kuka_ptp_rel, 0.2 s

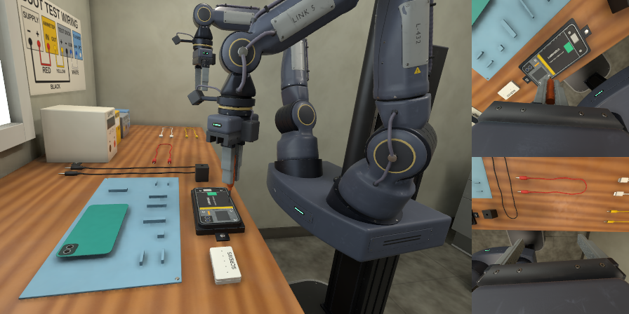R joints -5 -1 -13 91 -20 88 -8, 362 -361 1069, 0 0 -100, 0 -100 0, 110. L joints -58 28 -48 110 1 55 142, 394 121 912, 0 0 -100, -77 -64 0, 14. Torso joints 437. Camera 550 571 1085, -33 -90 -27, -94 32 7

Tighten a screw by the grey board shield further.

L: PTP_REL {A1 -2.84, A2 1.25, A3 -4.41, A4 0.85, A5 2.39, A6 -0.68, A7 12.94}
L: GRIP(0.4)
